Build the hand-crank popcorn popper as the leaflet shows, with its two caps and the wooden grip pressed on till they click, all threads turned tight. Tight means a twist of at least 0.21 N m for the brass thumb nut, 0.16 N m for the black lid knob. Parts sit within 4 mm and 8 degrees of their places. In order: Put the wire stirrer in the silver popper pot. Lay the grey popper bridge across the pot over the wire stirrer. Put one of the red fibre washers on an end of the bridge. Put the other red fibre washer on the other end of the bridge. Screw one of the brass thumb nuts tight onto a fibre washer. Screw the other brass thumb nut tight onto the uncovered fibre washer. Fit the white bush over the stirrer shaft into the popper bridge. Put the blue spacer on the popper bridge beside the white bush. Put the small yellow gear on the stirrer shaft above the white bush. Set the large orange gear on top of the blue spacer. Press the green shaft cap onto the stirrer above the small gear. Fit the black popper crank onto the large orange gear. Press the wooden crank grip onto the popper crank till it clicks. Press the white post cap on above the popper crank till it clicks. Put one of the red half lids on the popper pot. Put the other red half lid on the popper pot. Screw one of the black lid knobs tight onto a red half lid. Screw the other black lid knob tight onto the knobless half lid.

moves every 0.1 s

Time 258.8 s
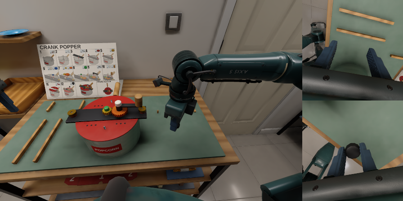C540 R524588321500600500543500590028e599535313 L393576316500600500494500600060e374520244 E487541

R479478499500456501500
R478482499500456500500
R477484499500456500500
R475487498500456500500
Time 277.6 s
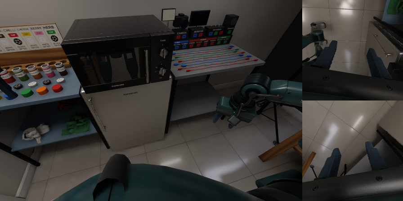C545 R580617324501600510409497541050e632543270 L393574317500600500494500600060e374518244 E487546

R522547484502489498500
R521547483502488498500
R519547482502488498500
R517547481502489498500
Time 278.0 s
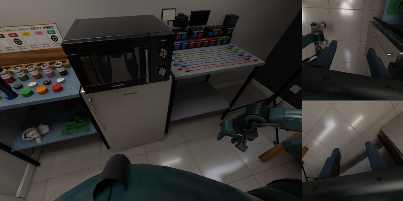C545 R589638317502599513403499524050e633543266 L393574317500600500494500600060e374518244 E487546

R515548481502489499500
R514548480502489499500
R512549479502489498500
R510549479502489498500
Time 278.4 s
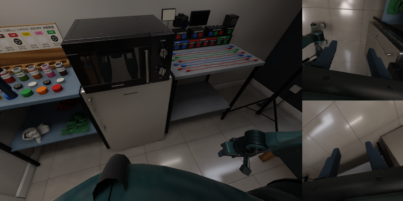C545 R595660308502599516400501507050e632547270 L393574317500600500494500600060e374518244 E487546

R508548479501490498500
R507546479501491498500
R504534484501493499500
R501520490501496500500
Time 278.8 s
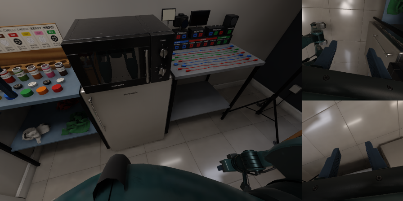C545 R597677300502598518400503495050e628556277 L393574317500600500494500600060e374518244 E487546

R500513494501498500500e498512498
R500513495500498499500e500514491
R500514493500498499500e501516485
R501514493501498500500e501517482
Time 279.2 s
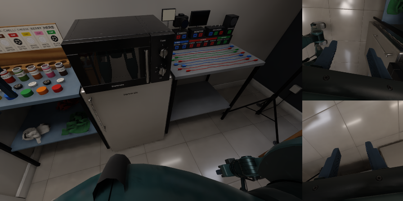C545 R597683297503598519400504492050e627563273 L393575317500600500494500600060e374518244 E487546

R502514493500498500500e501517480
R501517492500497499500e500520476
R501520490501497499500e498524472
R501522489501497499500e495526470
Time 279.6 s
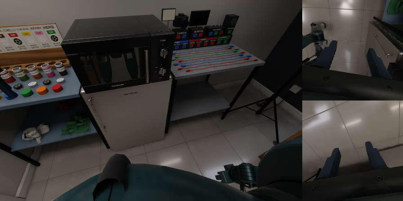C545 R598691294503598519401505487050e627571263 L393574317500600500494500600060e374518244 E487546

R502522490501497499500e493525470
R501527488501496499500e488530465
R499538484501495499500e477540457
R498544480501495499500e469543457
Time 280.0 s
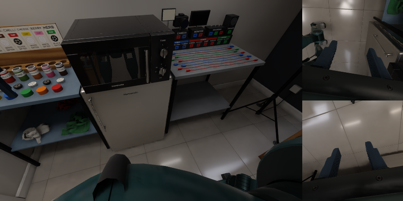C545 R598706288502598520402507480050e621586247 L393574317500600500494500600060e374518244 E487546

R498540481501496499500e467537466
R497528487501497499500e474525479
R498513494
hold
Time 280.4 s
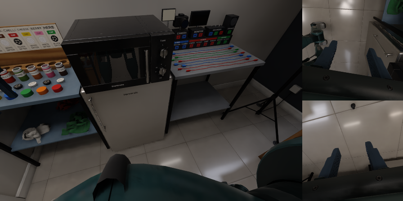C545 R597716283503598521403508477050e610597238 L393575317500600500494500600060e374518244 E487546

hold
hold
L500501500
R500503500e500503500 L500503500e500503500
R500507500e500507500 L500506500e500507500
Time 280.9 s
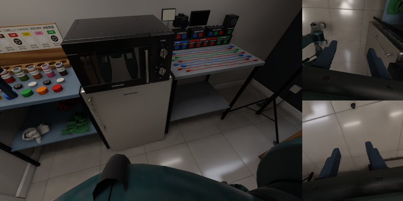C545 R597716283503598521403508477050e610597238 L393575317500600500494500600060e374518244 E487546

R499510500e500511500 L500510500e500511500
R499513500e500514500 L500513500e500514500
R500517500e500517500 L500517500e500517500
R500520500e500520500 L500520500e500519500
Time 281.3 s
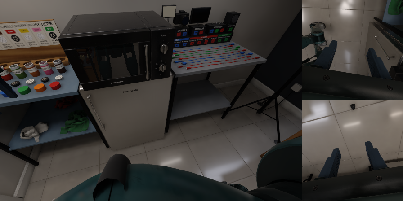C545 R597716283503598521403508477050e610598238 L393575317500600500494500600060e374520244 E487546

R500522500e499522501 L500523500e500521500
R500525500e497524502 L500525500e500522500
R500524500e497523501 L500524500e500522500
R500521500e499521500 L500521500e500521500
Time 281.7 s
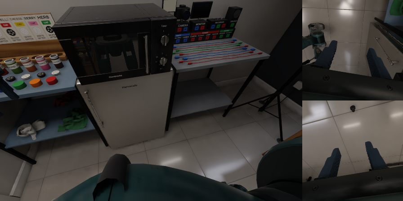C545 R597718283503598521403508477050e609598238 L393576317500600500494500600060e374519244 E487546

R501519500e501519500 L500519500e500520500
R501519500e501519500 L500519500e500520500
R500520500e500520500 L500520500e500520500
R500521500e500521500 L500521500e500520500
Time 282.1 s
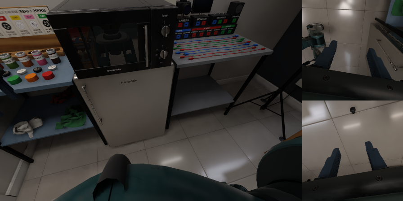C545 R597718283503598521403508477050e609599238 L393576317500600500494500600060e374520244 E487546

R500521500e500521500 L500521500e500521500
R500520500e501520500 L500520500e500520500
R500520500e500520500 L500520500e500520500
R500520500e500520500 L500520500e500520500
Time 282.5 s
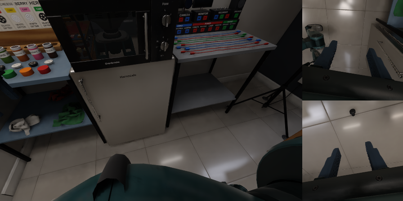C545 R597718283503598521403508477050e609599238 L393576317500600500494500600060e374520244 E487546

R500519501e500520500 L500519500e500520500
R500519501e501519500 L500519500e500520500
R500521500e500521500 L500521500e500520500
R500521500e500521500 L500521500e500521500
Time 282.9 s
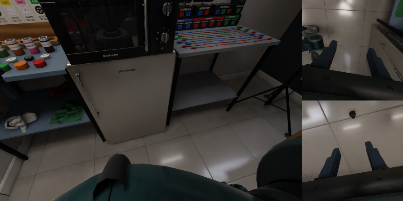C545 R597718283503598521403508477050e609598238 L393576317500600500494500600060e374519244 E487546

R500521500e500521500 L500521500e500521500
R500520500e500520500 L500520500e500521500
R500519500e500520499 L500519500e500520500
R500520500e500520500 L500520500e500520500
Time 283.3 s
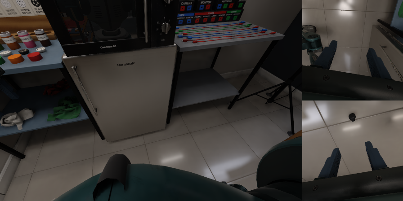C545 R597718283503598521403508477050e609598238 L393576317500600500494500600060e374519244 E487546

R500520499e500520500 L500520500e500520500
R500519500e501519500 L500519500e500519500
R500519500e501520500 L500520500e500520500
R500520500e500520500 L500520500e500521500
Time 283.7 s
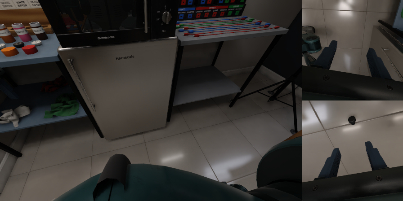C545 R597718283503598521403508477050e609598238 L393576317500600500494500600060e374519244 E487546

R500520500e499520500 L500520500e500520500
R500520500e499520500 L500520500e500519500
R500519500e500519500 L500519500e500519500
R500518500e501519500 L500518500e500519500
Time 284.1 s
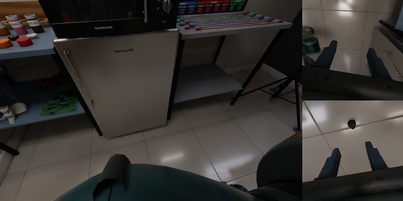C545 R597718283503598521403508477050e609598238 L393576317500600500494500600060e374519244 E487546

R500519500e501519500 L500519500e500519500
R500520500e500520500 L500520500e500520500
R500520500e500520500 L500520500e500520500
R500520500e500520500 L500520499e500520500
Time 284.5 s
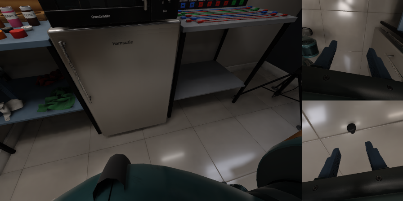C545 R597718283503598521403508477050e609598238 L393576317500600500494500600060e374519244 E487546

R500519500e501520499 L500519500e500520500
R500516500e503518498 L500517500e500519500
R500513500e504515498 L500513500e501517500
R500510500e502511499 L500509500e500512500
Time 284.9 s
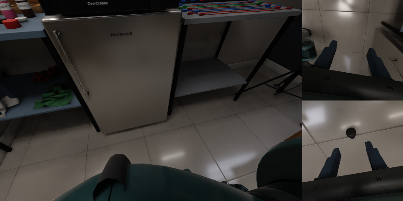C545 R597716283503598521403508477050e610597238 L393575317500600500494500600060e374518244 E487546

R500506500e500506500 L500505500
L500503500
hold
hold
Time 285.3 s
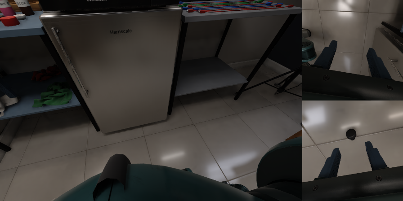C545 R597716283503598521403508477050e610597238 L393574317500600500494500600060e374518244 E487546

hold
R500509501
R501518502500499500500
R502521503500499501500
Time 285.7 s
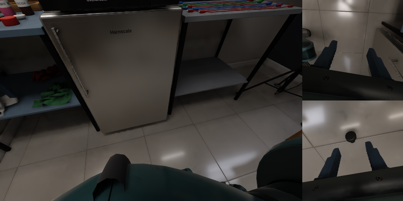C545 R597721284502598521403508476050e608599240 L393574317500600500494500600060e374518244 E487546

R503521503
R502521502499500501500
R501518502
R501510502
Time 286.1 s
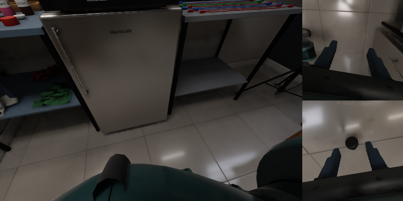C545 R598729285501598521403506476050e602604247 L393574317500600500494500600060e374518244 E487546

hold
hold
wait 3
R501500500
hold
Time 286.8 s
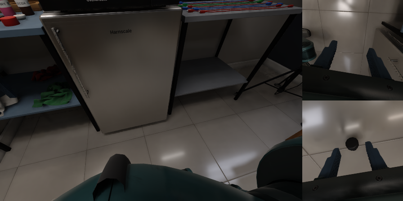C545 R599729285501598520403506476050e602605248 L393574317500600500494500600060e374518244 E487546

hold
hold
R500508501
R500515502
R499516503
